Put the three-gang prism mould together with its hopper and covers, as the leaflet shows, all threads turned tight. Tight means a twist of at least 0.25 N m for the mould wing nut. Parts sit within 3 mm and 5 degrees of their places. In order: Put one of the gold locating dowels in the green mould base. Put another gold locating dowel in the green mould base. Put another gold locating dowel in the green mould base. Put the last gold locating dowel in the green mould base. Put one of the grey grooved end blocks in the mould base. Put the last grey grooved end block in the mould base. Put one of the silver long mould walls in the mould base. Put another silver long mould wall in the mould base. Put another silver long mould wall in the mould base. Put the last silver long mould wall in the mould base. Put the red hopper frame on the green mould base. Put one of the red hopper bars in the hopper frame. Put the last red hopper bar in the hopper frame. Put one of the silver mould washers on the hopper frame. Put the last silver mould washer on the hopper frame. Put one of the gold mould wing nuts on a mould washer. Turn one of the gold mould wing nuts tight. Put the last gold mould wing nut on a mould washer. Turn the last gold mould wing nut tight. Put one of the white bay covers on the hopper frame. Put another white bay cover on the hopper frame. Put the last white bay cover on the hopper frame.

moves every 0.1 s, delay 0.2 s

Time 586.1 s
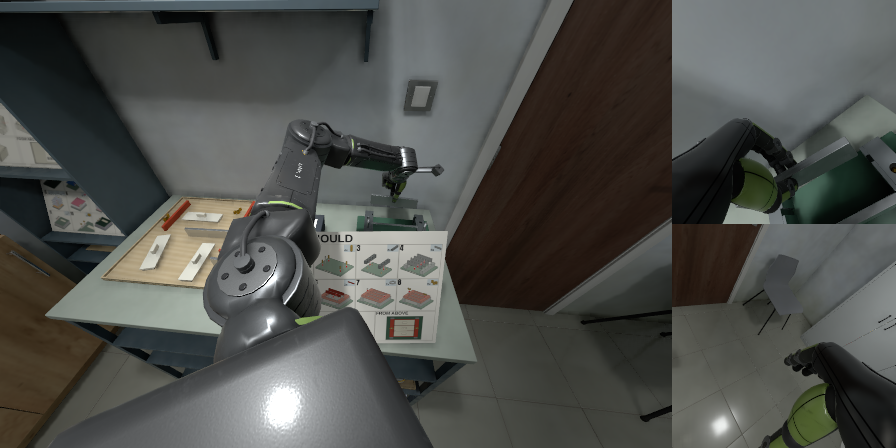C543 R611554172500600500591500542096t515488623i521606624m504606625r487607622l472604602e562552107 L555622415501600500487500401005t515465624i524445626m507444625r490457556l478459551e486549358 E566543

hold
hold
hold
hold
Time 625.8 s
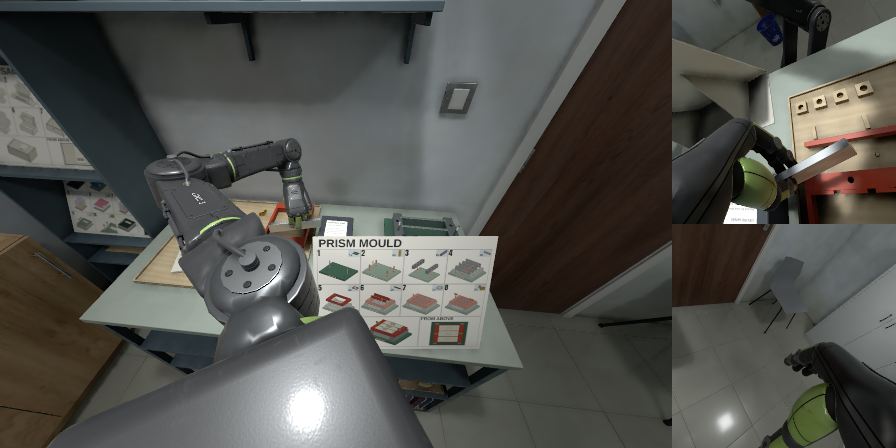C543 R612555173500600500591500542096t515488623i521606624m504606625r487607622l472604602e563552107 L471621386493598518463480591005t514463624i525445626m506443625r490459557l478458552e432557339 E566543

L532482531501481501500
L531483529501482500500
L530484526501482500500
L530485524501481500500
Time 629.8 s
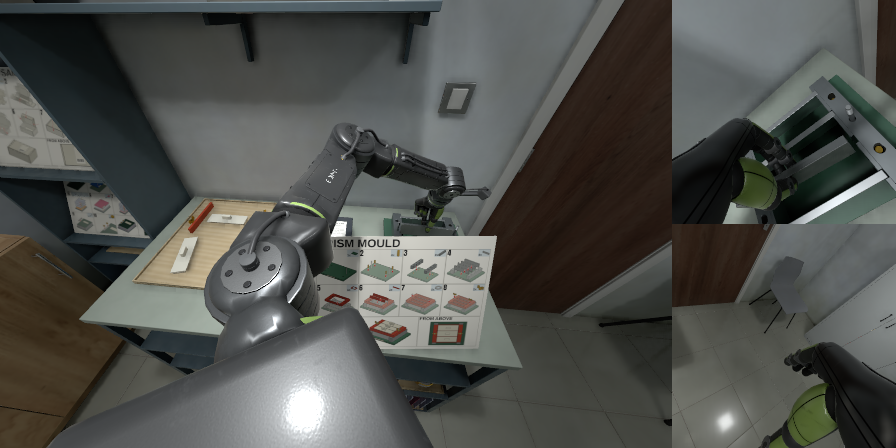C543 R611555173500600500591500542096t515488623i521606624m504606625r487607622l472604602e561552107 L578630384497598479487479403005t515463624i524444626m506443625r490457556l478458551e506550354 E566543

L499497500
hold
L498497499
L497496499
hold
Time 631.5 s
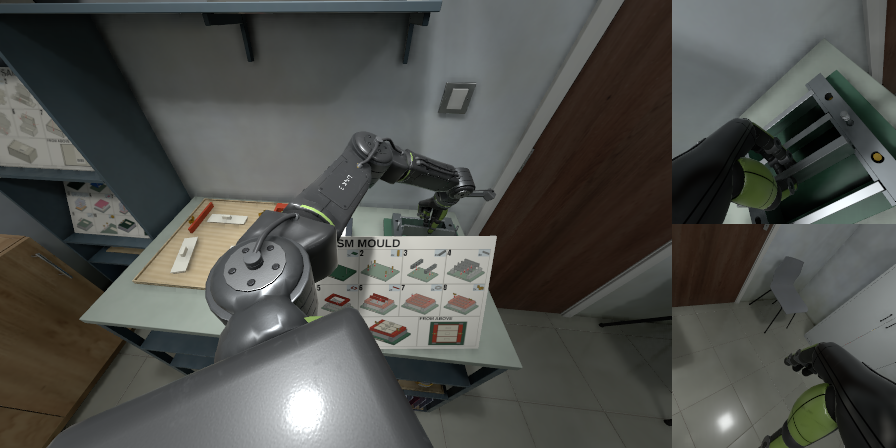C543 R611555173500600500591500542096t515488623i521606624m504606625r487607622l472604602e561552107 L581633386492596475495475403005t514463624i524444626m506443625r490457556l478458551e515553351 E566543

L500501500500502497500
L500499501500503498500
L499499500504502499500
L499499498508501498500
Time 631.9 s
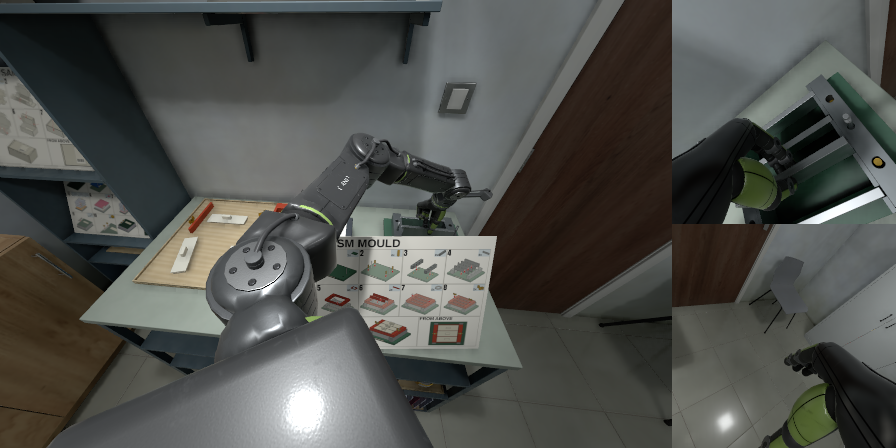C543 R611555173500600500591500542096t515488623i521606624m504606625r487607622l472604602e561552107 L582635386495597475493475404005t514463624i524444626m506443625r490457556l478458551e513554352 E566543

L498500495512500498500
L497502493513499497500
L498501495509499498500
hold
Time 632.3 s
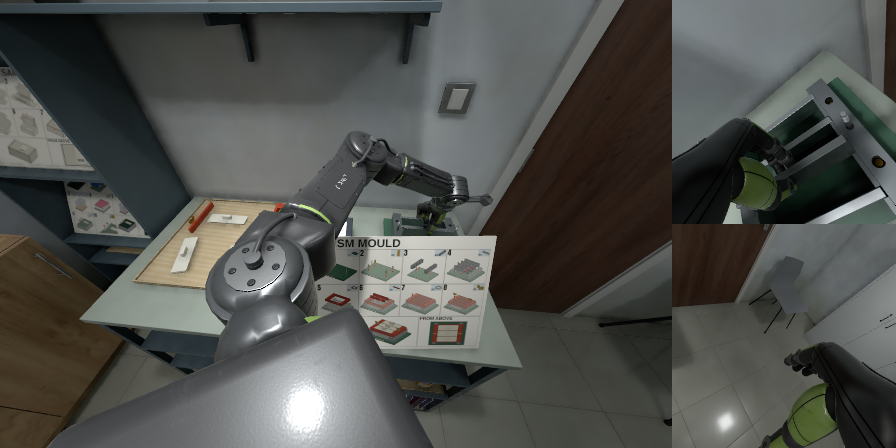C543 R611555173500600500591500542096t515488623i521606624m504606625r487607622l472604602e562552107 L581636385498599488492488401005t514463625i524444626m506443625r490457556l478458551e511553353 E566543

hold
hold
hold
hold
hold
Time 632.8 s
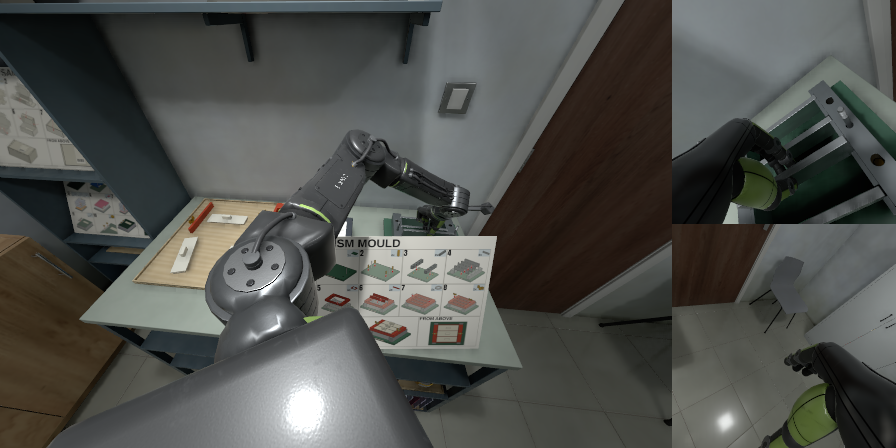C543 R611555173500600500591500542096t515488623i521606624m504606625r487607622l472604602e561552107 L581636385499600494492493401005t514463625i524444626m506443625r490457556l478458551e511553353 E566543

L499497499t502481492
hold
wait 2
L499502498502500500500
L499507497503500499500
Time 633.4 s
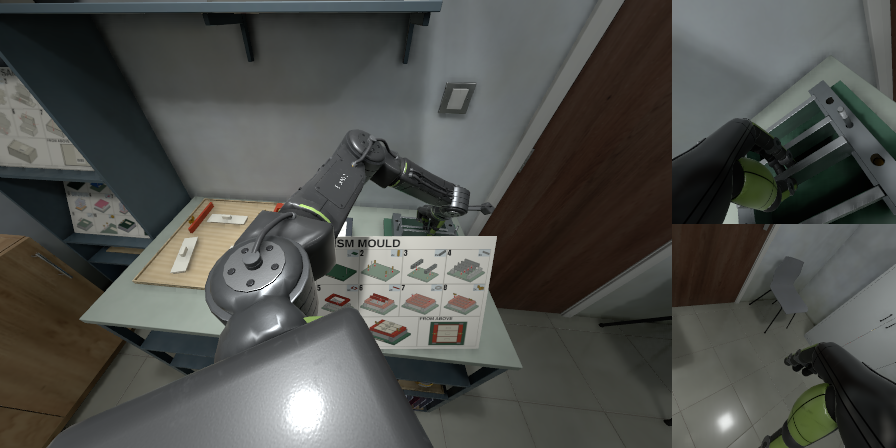C543 R611555173500600500591500542096t515488623i521606624m504606625r487607622l472604602e561552107 L581637385499600494492493401005t514464624i523444626m506443625r490457556l478458551e511553353 E566543

L499511497502500499500
L499512498501500500500
L499509499
L500505498
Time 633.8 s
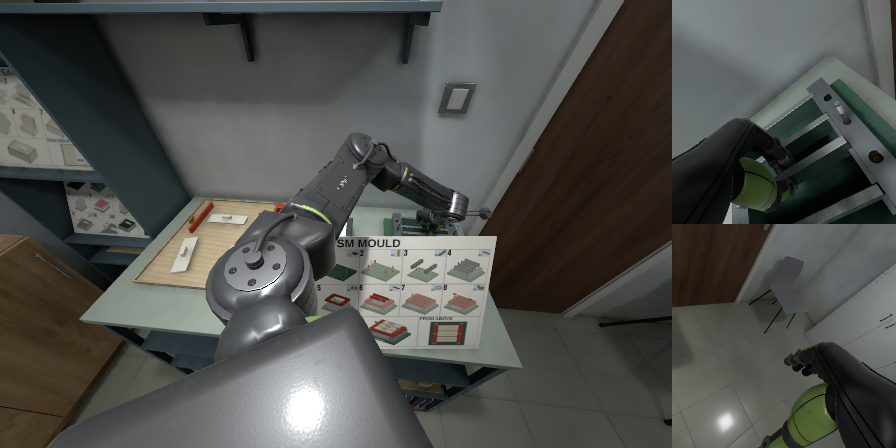C543 R611555173500600500591500542096t515488623i521606624m504606625r487607622l472604602e562552107 L581641384500600497493497400005t514464624i523444626m506443625r490457556l478458551e512555352 E566543

L499501498
L499499499
hold
hold
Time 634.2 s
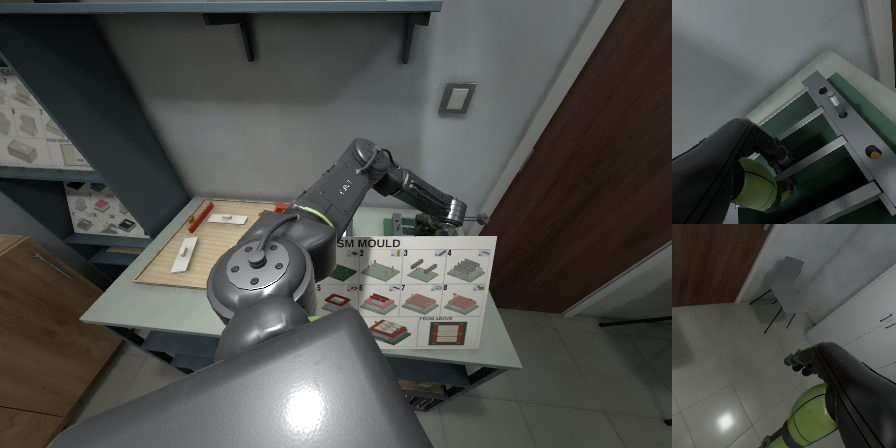C543 R611555173500600500591500542096t515488623i521606624m504606625r487607622l472604602e562552107 L581644384499600497493497400005t514464624i523444626m506443625r490457556l478458551e513557352 E566543

L499500499t502486495i498510496m500507496
Lt501495499i499503499m500503499
Lt500501500i500499500m500499500
Lt500503500i500497500m500497500
Lt500505500i500495500m500495500
Lt501508500i500489499m500491500r500502503l500501504
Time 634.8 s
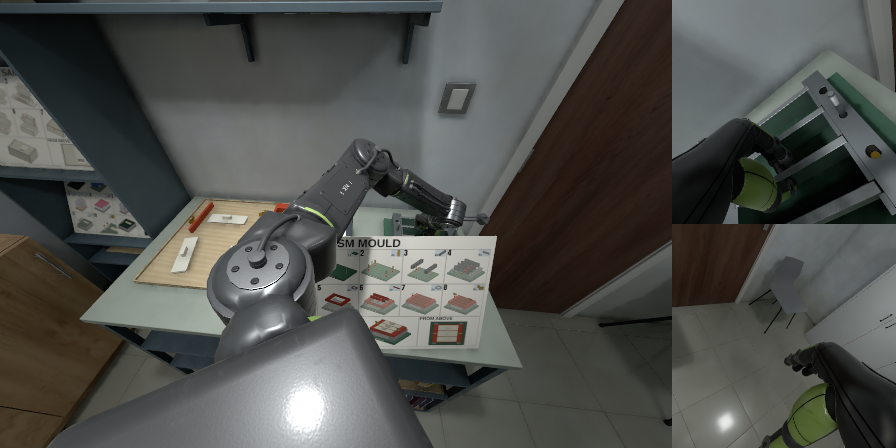C543 R611555173500600500591500542096t515488623i521606624m504606625r487607622l472604602e562552107 L581644384499600497492497400010t514466624i524441626m507441625r490457556l478458551e513557352 E566543

Lt501505500i500492499m500494500r500503504l500501503
Li500496499r500502506l501502506
L499497500i500501500m500501500l501500503
L499493500m500501500l500500503
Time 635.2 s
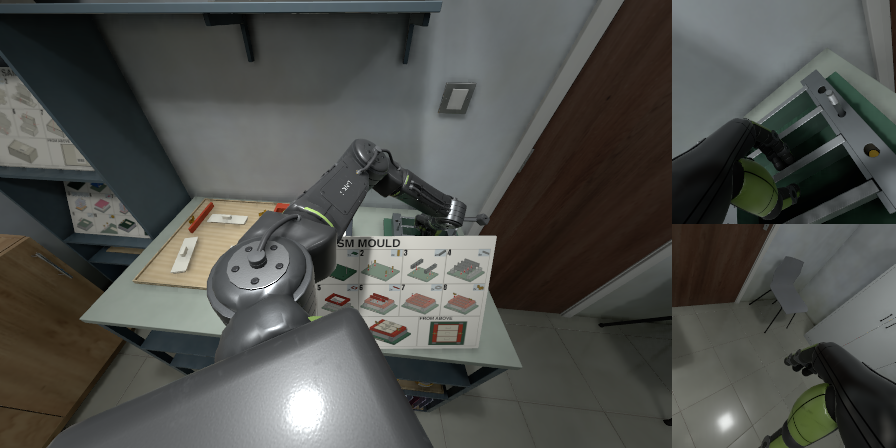C543 R611555173500600500591500542096t515488623i521606624m504606625r487607622l472604602e562552107 L581644384499600497492497400023t515472624i523433625m507434625r490460560l478460555e513557352 E566543

L499487500r500500502l500500502
L499481500r500500502
L498476500r500500502
L492467501500498500500r500500502l500500501
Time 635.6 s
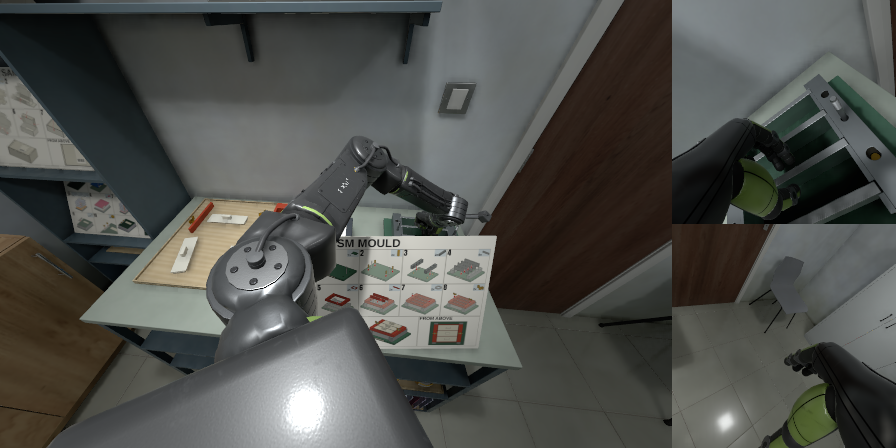C543 R611555173500600500591500542096t515488623i521606624m504606625r487607622l472604602e562552107 L581638384499600497492497400022t515472624i523435626m507435625r490460564l478460558e512554353 E566543

L483462504500495500500
L468473508500491500500
L453488511500487500500l501501501e466492508
L446498513500485500500
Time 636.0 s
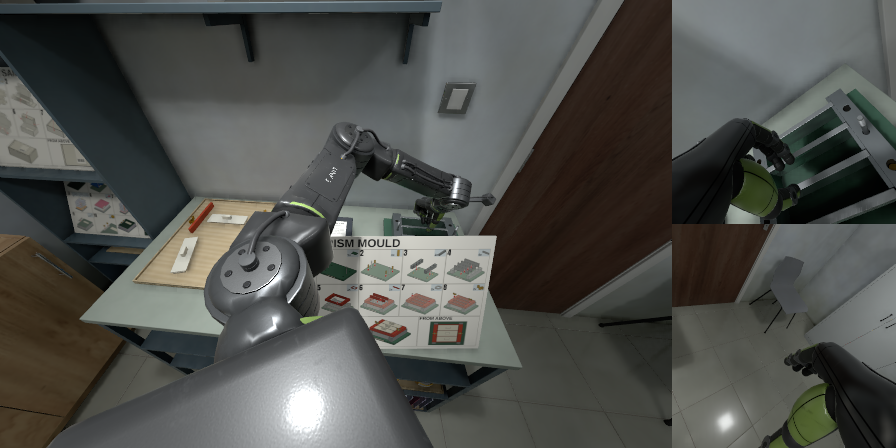C543 R611555173500600500591500542096t515488623i521606624m504606625r487607622l472604602e561552107 L574626386500600497500497400022t515472624i523435626m507435625r490460566l478460559e502549356 E566543

L446501514500484500500
L446502514500484501500e463510504
L447502513500484501500
L446502513501484500500
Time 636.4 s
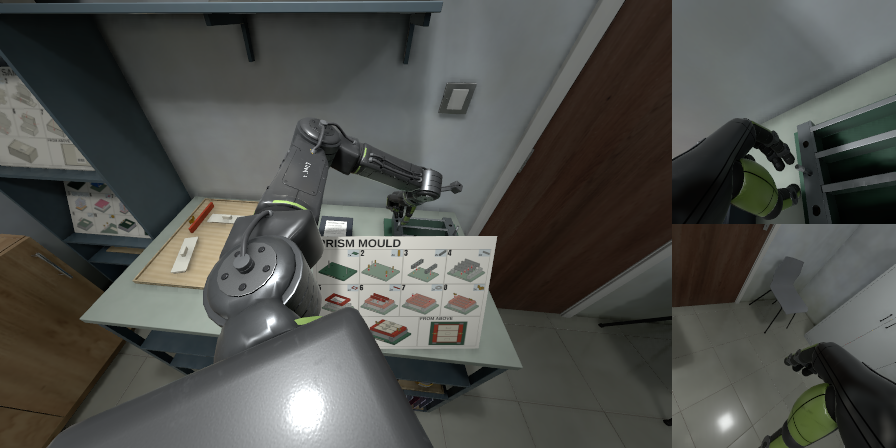C543 R611555173500600500591500542096t515488623i521606624m504606625r487607622l472604602e562552107 L551626392501600497524497403022t515472624i523435626m507435625r490460566l479461560e485550358 E566543

L446501512501485500500
L446501511500485501500
L446501510500484501500
L446501508500484500500
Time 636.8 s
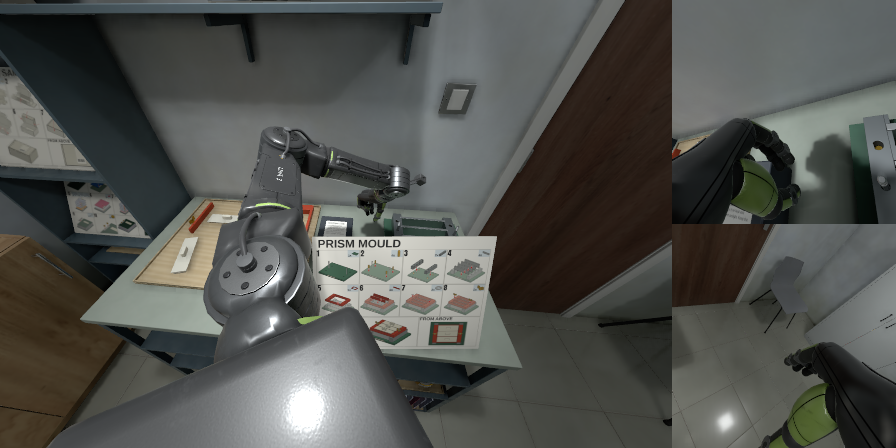C543 R611555173500600500591500542096t515488623i521606624m504606625r487607622l472604602e562552107 L524628398501600498549498413022t515472624i523435626m507435625r490460566l479461560e469553357 E566543

L446501507501484500500
L446501506501484501500
L446502505500485501500
L445502503500485500500e468507484
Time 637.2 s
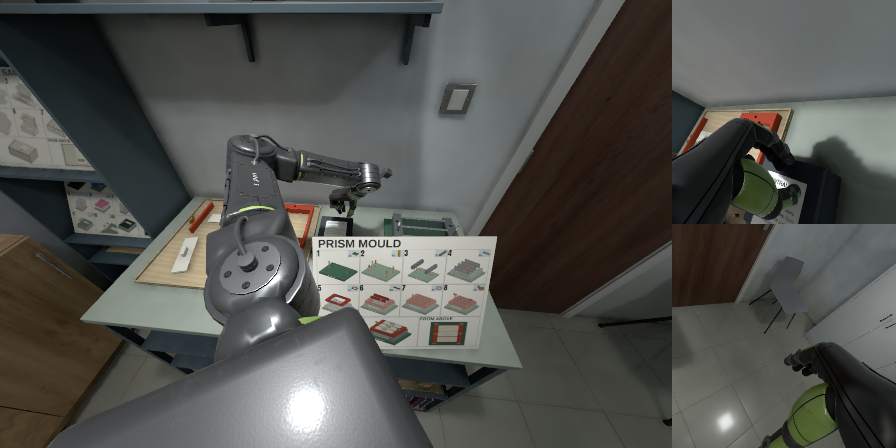C543 R611555173500600500591500542096t515488623i521606624m504606625r487607622l472604602e562552107 L501629401501600499568499427022t515472624i523435626m507435625r490460566l479461560e454555352 E566543

L446501502500484500500e469510483
L446501500500484501500
L446501499500484501500
L446501497501484501500
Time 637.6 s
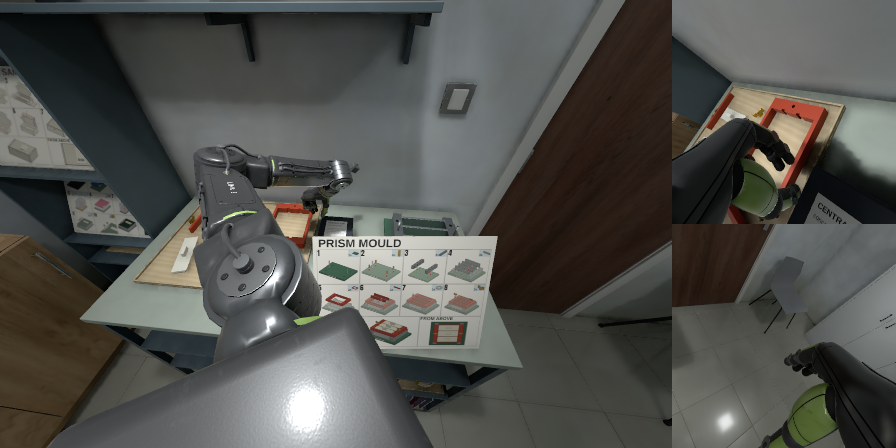C543 R611555173500600500591500542096t515488623i521606624m504606625r487607622l472604602e562552107 L477629402501600499584499445022t515472624i523435626m507435625r490460566l479461560e440558345 E566543

L446502496501485501500
L446501495500485500500e478505481
L447501494500485500500e480507481
L447501493500485501500e482507481
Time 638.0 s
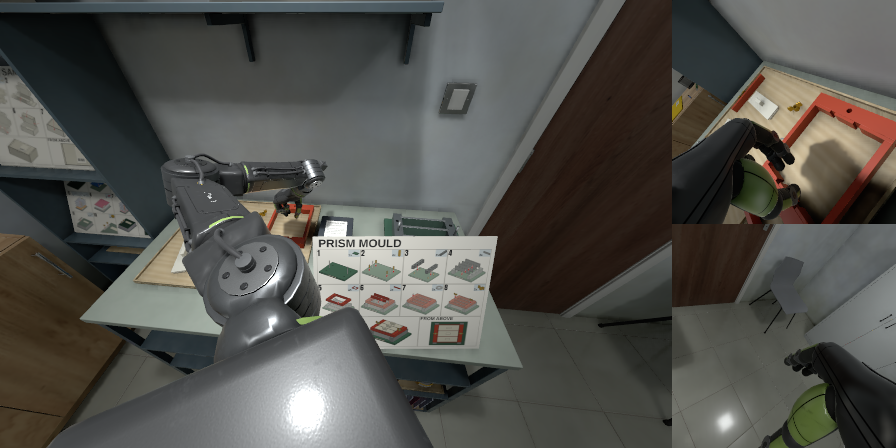C543 R611555173500600500591500542096t515488623i521606624m504606625r487607622l472604602e563552107 L452630400501600499594499467022t515472624i523435626m507435625r490460566l479461560e430560337 E566543

L447501492500485501500
L447501492501484501500
L447501492501484501500
L448501492500485500500
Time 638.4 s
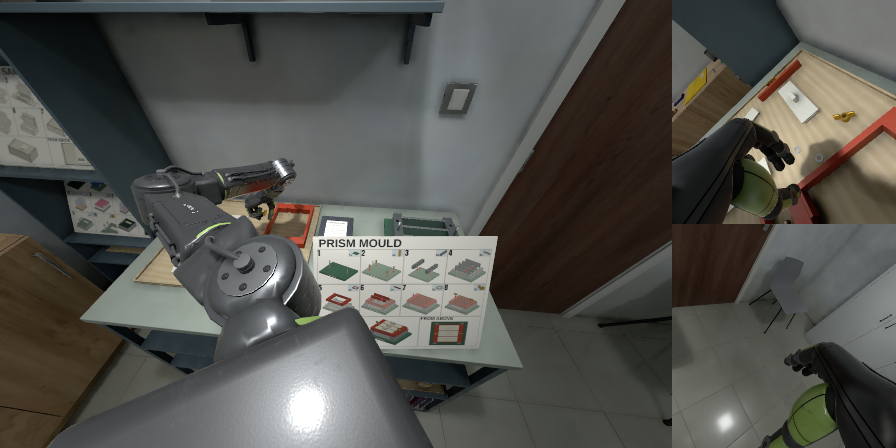C543 R612555173500600500591500542096t515488623i521606624m504606625r487607622l472604602e563552107 L429632397500600500600500490022t515472624i523435626m507435625r490460566l479461560e423562329 E566543

L449502492500486500500
L451506493500486501500
L457512493500487501500e499509496
L475516496500492501500
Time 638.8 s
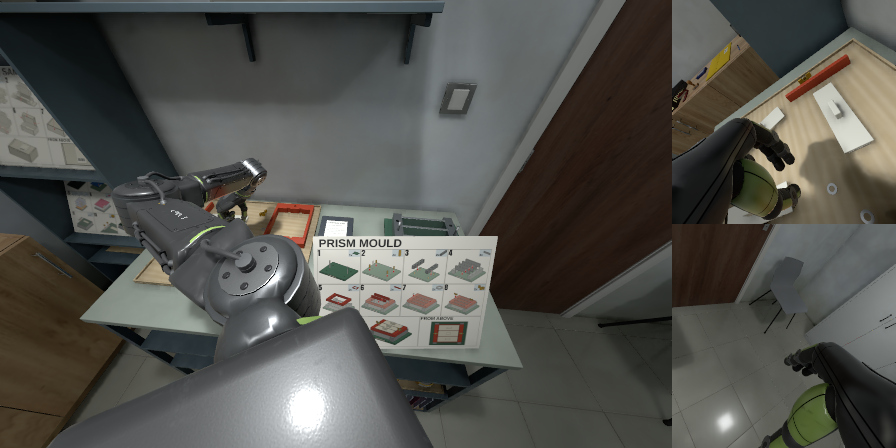C543 R612555173500600500591500542096t515488623i521606624m504606625r487607622l472604602e563552107 L409634394501600500600499510022t515472624i523435626m507435625r490460566l479461560e420562325 E566543

L490517499
L499510500
hold
hold
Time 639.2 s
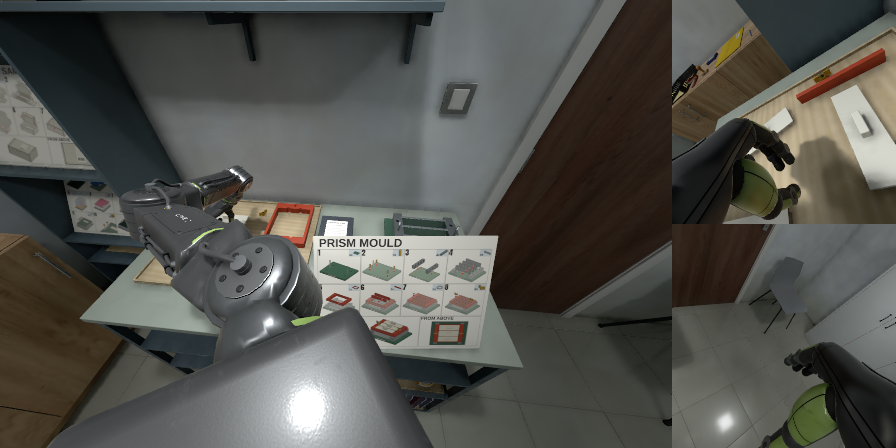C543 R612555173500600500591500542096t515488623i521606624m504606625r487607622l472604602e563551107 L401640393500600500599500517022t515472624i523435626m507435625r490460566l479461560e421566325 E566543

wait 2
L501499500
L502500500
L503500500
hold
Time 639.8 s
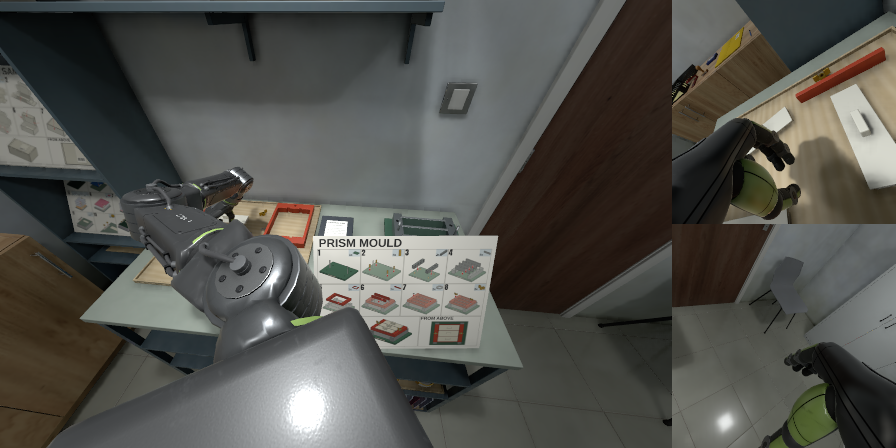C543 R612555173500600500591500542096t515488623i521606624m504606625r487607622l472604602e563551107 L401640393500600500599500517022t515472624i523435626m507435625r490460566l479461560e421566325 E566543

hold
hold
B499500495
B495502482
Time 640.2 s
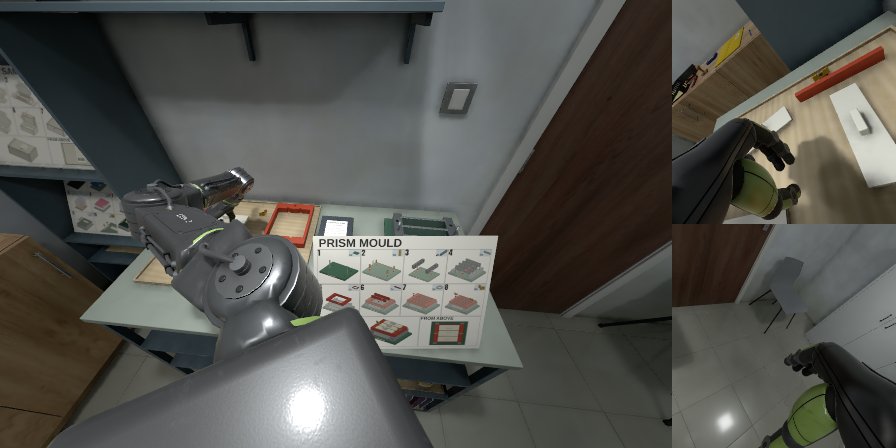C543 R612555173500600500591500542096t515488623i521606624m504606625r487607622l472604602e563551107 L402640393500600500599500517022t515472624i523435626m507435625r490460566l479461560e421566325 E566543

B490504464
B485506449
B483507442
B483507443
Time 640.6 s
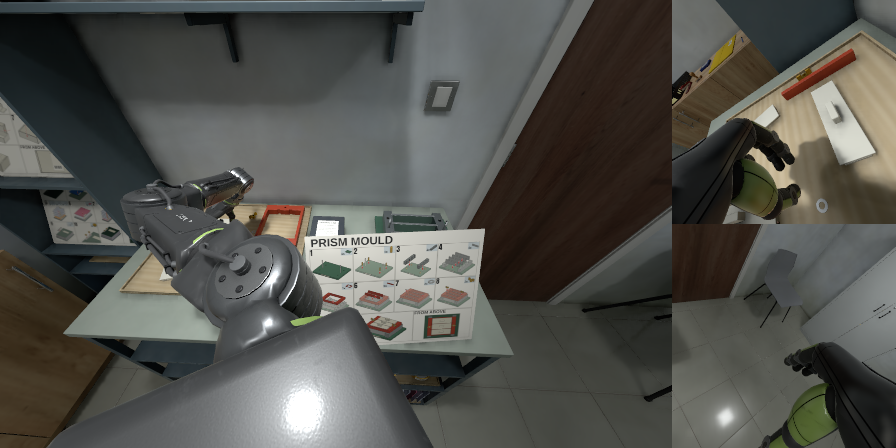C543 R611555173500600500591500542096t515488623i521606624m504606625r487607622l472604602e566551109 L401640393500600500599500517022t515472624i523435626m507435625r490460566l479461560e419566324 E566543

L500499500 B485506450
B489505463
B495502481
hold
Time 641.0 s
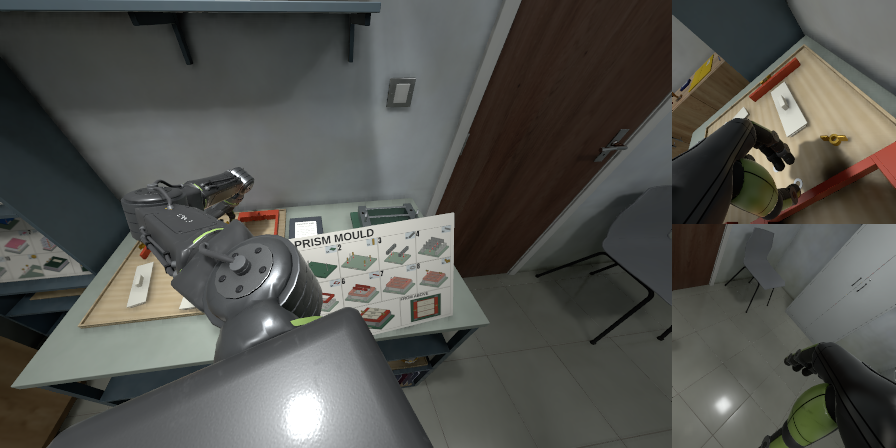C543 R612554173500600500591500542096t515488623i521606624m504606625r487607622l472604602e564552108 L402640393500600500599500517022t515472624i523435626m507435625r490460566l479461560e422566326 E566543

hold
hold
hold
hold
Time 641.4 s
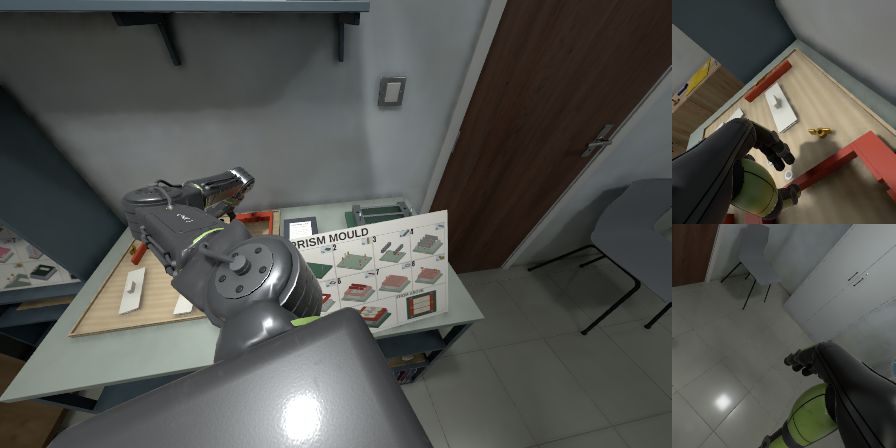C543 R612555173500600500591500542096t515488623i521606624m504606625r487607622l472604602e562551107 L402640393500600500599500517022t515472624i523435626m507435625r490460566l479461560e420566325 E566543

hold
hold
hold
hold
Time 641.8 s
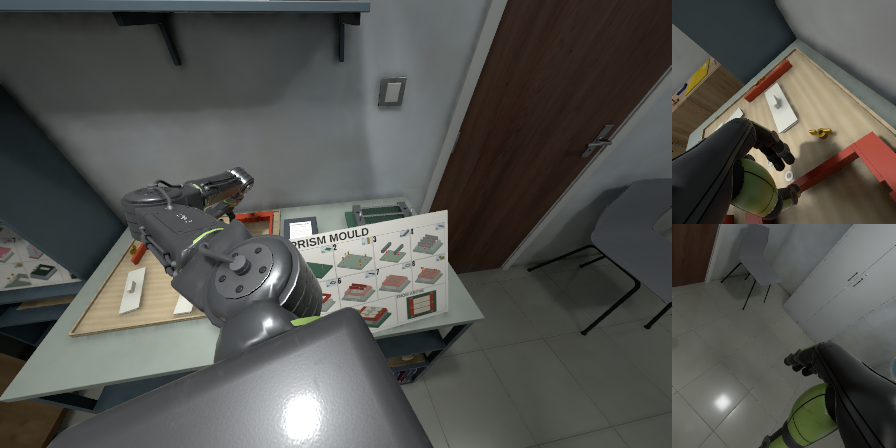C543 R612555173500600500591500542096t515488623i521606624m504606625r487607622l472604602e563552107 L402640393500600500599500517022t515472624i523435626m507435625r490460566l479461560e421566325 E566543

Le501493504
Le502484506
Le504478509
Le505479509
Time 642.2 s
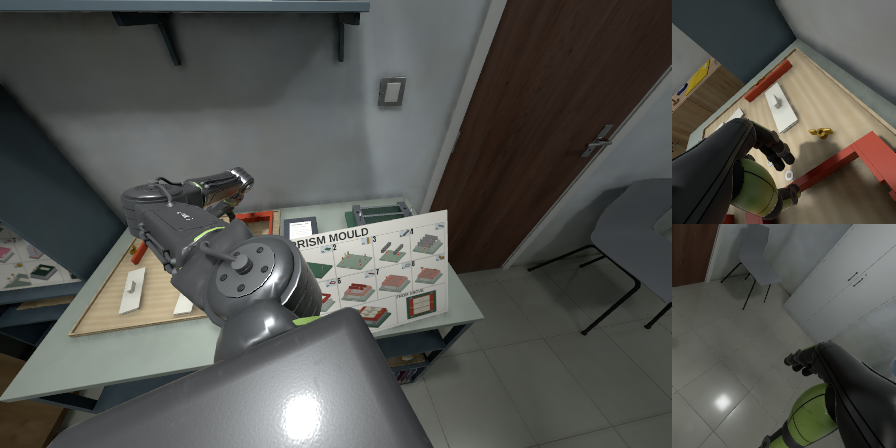C543 R612555173500600500591500542096t515488623i521606624m504606625r487607622l472604602e563552107 L402640393500600500599500517022t515472624i523435626m507435625r490460566l479461560e421563327 E566543

Le506481509
Re500500500 Le508481510
Le510481511
Le511483512
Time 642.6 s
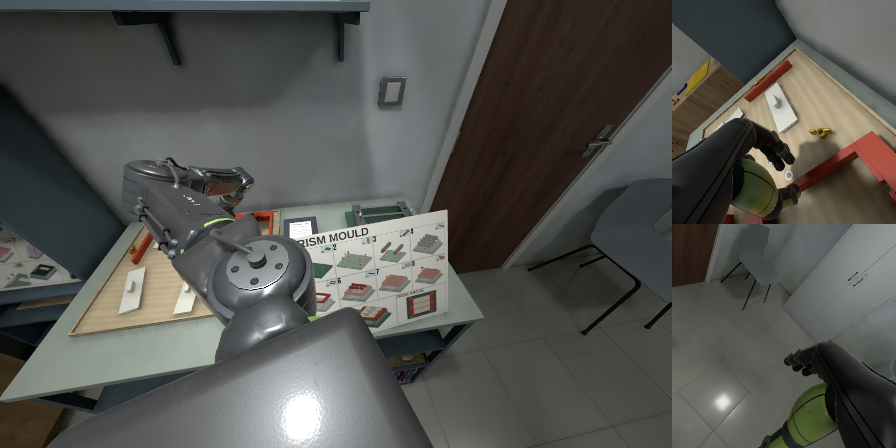C543 R612555173500600500591500542096t515488623i521606624m504606625r487607622l472604602e563552107 L402640393500600500599500517022t515472624i523435626m507435625r490460566l479461560e424554331 E566543

Le511485511
L502499501e513486511
Le512487509
Le512489509
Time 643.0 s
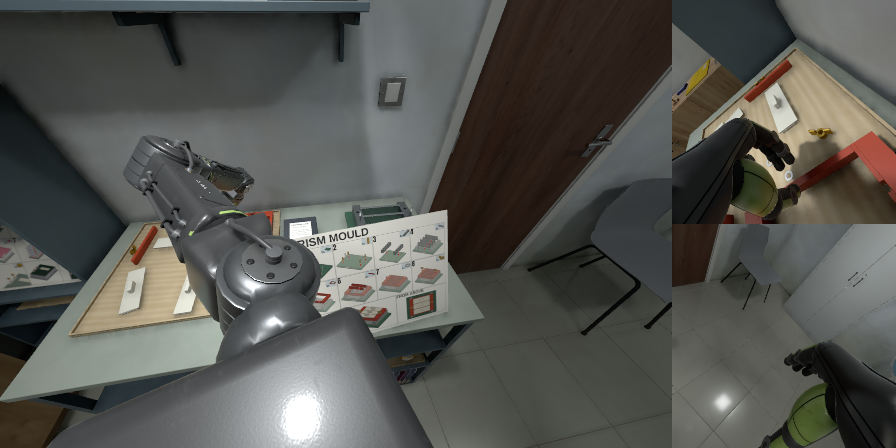C543 R612555173500600500591500542096t515488623i521606624m504606625r487607622l472604602e563551107 L402640393500600500599500517022t515472624i523435626m507435625r490460566l479461560e429546336 E566543

Le512489508
L501499499500501500500e513490509
Le514489509
Le513493509
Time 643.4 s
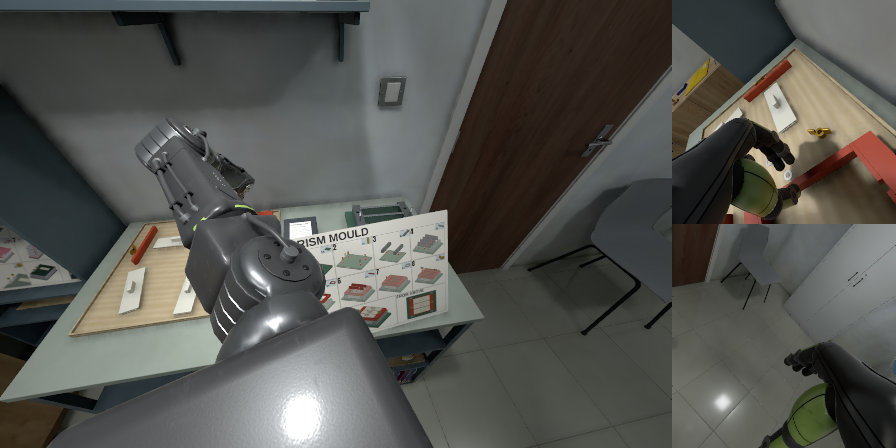C543 R612555173500600500591500542096t515488623i521606624m504606625r487607622l472604602e563551107 L402640393500600500599500517022t515472624i523435626m507435625r490460566l479461560e434542340 E566543

Le512495508
Le512496508
hold
hold
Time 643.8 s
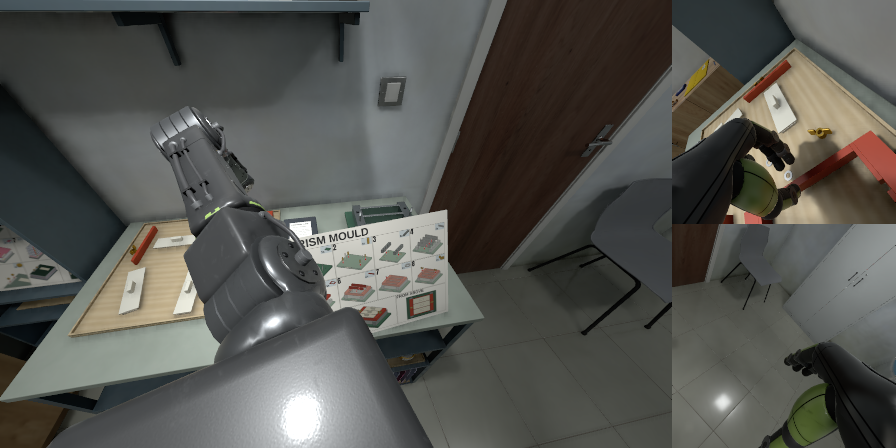C543 R612555173500600500591500542096t515488623i521606624m504606625r487607622l472604602e563551107 L402640393500600500599500516022t515472624i523435626m507435625r490460566l479461560e440539344 E566543

hold
L501499499
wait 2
L500506501500499500500
L500514502501499499500
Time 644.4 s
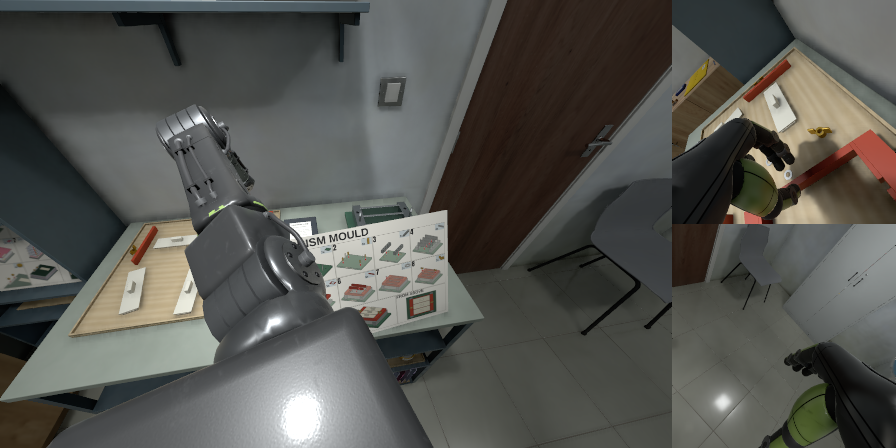C543 R612555173500600500591500542096t515488623i521606624m504606625r487607622l472604602e563552107 L402641393500600500599500516022t515472624i523435626m507435625r490460566l479461560e440539344 E566543

L501518502
L501517501
L501516500
L501513499
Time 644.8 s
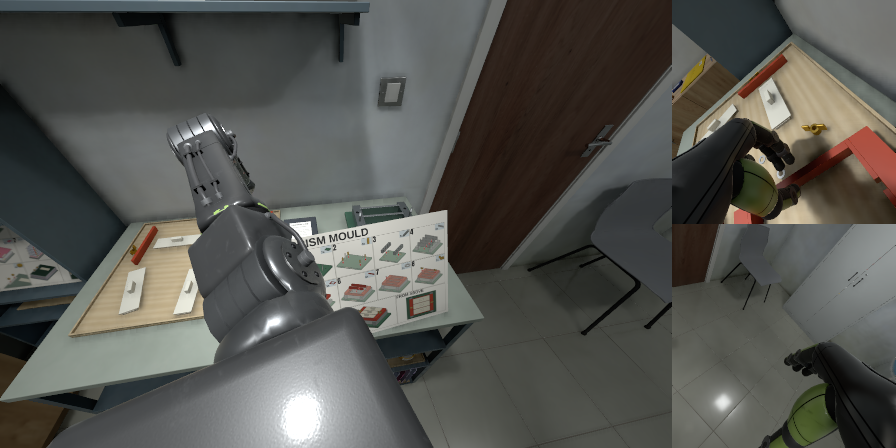C543 R612555173500600500591500542096t515488623i521606624m504606625r487607622l472604602e563552107 L402648394501600501598499517022t515472624i523435626m507435625r490460566l479461560e443545346 E566543

L501506499
L500501499
hold
hold
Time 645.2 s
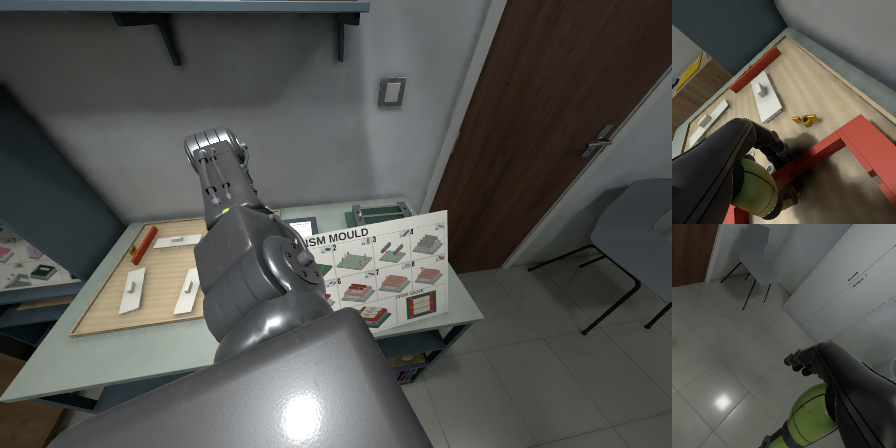C543 R612555173500600500591500542096t515488623i521606624m504606625r487607622l472604602e563552107 L401652394501600501598499517022t515472624i523435626m507435625r490460566l479461560e445548348 E566543

Lt500495500i500505500m500505500
hold
Li500506500m500505500
Lt500496500i500506500m500505500
L501499500t500496500i500506500m500505500
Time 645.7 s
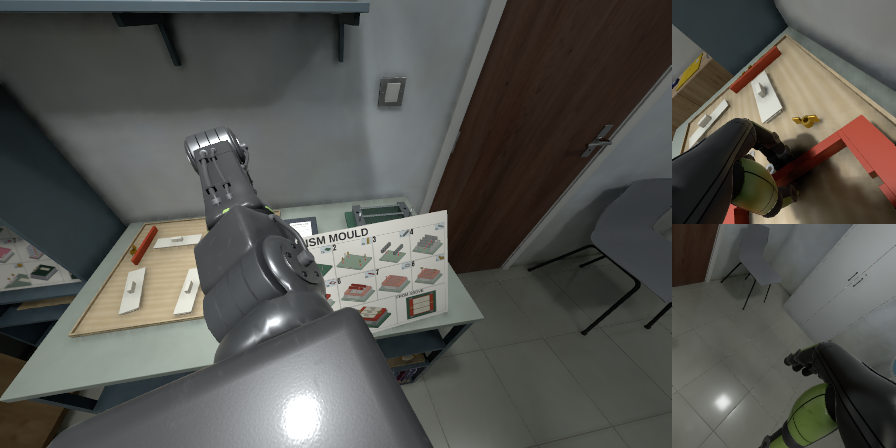C543 R612555173500600500591500542096t515488623i521606624m504606625r487607622l472604602e563552107 L401652394501600501598499517013t515468624i524440626m507440625r490460566l479461560e445548348 E566543

Lt500496500i500507499m500505500
Lt500499500i500503499m500501500
Lt501492498i499505498m499503498r500500499l500500499
Lt502485494i498508496m499506496r500500497l500500497
